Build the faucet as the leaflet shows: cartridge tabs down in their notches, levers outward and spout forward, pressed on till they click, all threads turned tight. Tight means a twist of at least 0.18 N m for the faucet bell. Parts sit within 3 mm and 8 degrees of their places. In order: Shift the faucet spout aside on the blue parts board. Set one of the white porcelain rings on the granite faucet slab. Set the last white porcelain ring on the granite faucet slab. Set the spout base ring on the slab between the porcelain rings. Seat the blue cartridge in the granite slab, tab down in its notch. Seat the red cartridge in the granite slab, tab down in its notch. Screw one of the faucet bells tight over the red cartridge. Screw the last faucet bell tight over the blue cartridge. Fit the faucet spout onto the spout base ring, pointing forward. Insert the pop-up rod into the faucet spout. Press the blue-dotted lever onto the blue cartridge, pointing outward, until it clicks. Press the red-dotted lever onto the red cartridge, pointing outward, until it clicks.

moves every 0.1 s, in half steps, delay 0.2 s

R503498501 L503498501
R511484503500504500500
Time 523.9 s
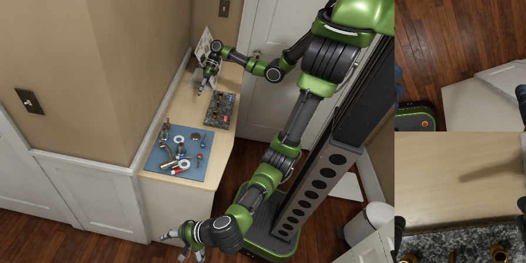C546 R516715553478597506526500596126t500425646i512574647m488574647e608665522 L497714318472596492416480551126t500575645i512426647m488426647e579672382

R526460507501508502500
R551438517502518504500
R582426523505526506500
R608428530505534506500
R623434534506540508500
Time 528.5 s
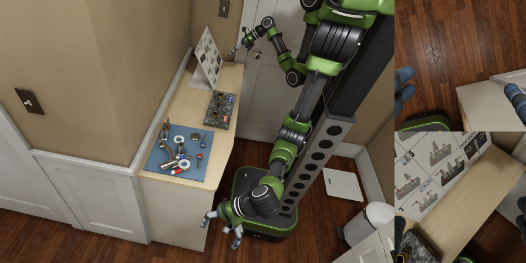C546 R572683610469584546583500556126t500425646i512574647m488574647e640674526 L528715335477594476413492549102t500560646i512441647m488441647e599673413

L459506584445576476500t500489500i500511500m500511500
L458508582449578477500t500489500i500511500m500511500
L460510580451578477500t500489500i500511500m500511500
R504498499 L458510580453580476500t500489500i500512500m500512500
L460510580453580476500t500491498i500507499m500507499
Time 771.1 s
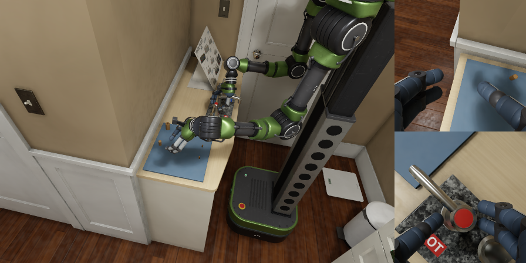C546 R536719515456589487443484580040t500472645i512529647m488528647e637668538 L481688413436577502503500600040t500529645i512472647m488472646e595666425

R515412587494526508500
R516426607492530508500
R515440620492532508500
R515452628492532508500
R515460630492532508500
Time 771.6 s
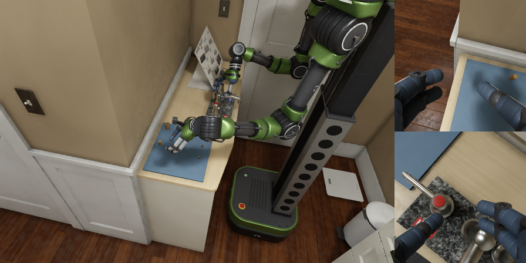C546 R539703527452587490454485587039t500472645i512528647m488528647e642667537 L482688413436577502503500600040t500529645i512472647m488472646e595666425

R514466632492534508500
R514470634492534510500
R515474636494534510500
R515478636494534510500
R513482637494534508500
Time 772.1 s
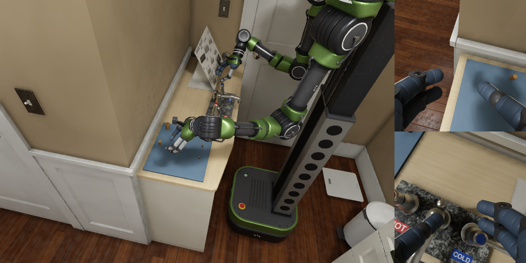C546 R541695550446584494472489595039t500472645i512528647m488528647e642667534 L481688413436577502503500600040t500529645i512472647m488472646e595666425

R513486637492534508500
R513488637492534508500
R513490637492534508500
R513492637492534508500
R512494635494532508500
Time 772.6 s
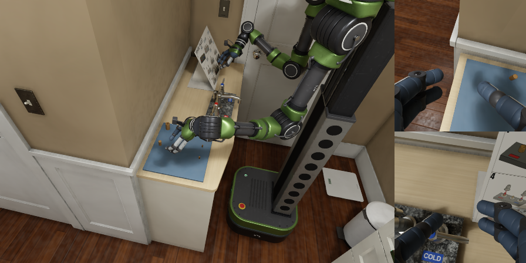C546 R543691580440580504498494600039t500472645i512528647m488528647e635668537 L481688413436577502503500600040t500529645i512472647m488472646e595666425

R513500620494528508500
R510506599495524505500
R508508568497516505500
R506506540
hold
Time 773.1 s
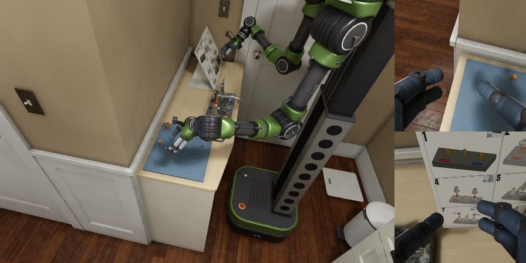C546 R545690605437577512518500598039t500472645i512528647m488528647e629667546 L481688413436577502503500600040t500529645i512472647m488472646e595666425

hold
hold
hold
hold
hold
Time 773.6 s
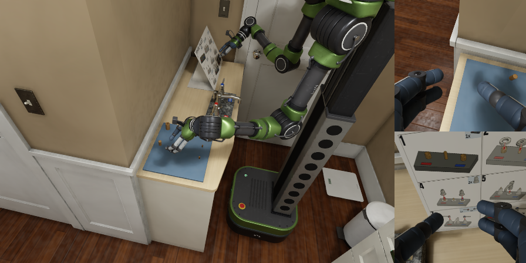C546 R545691610437576514522500598039t500472645i512528647m488528647e628667548 L482688413436577502503500600040t500529645i512472647m488472646e595666425

R501498498
hold
hold
R501500498
hold
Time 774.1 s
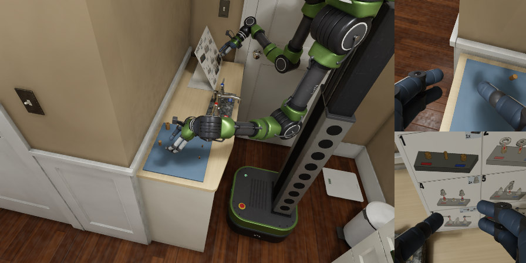C546 R545691610437576514522500598039t500472645i512528647m488528647e628667547 L481688413436577502503500600040t500529645i512472647m488472646e595666425

done
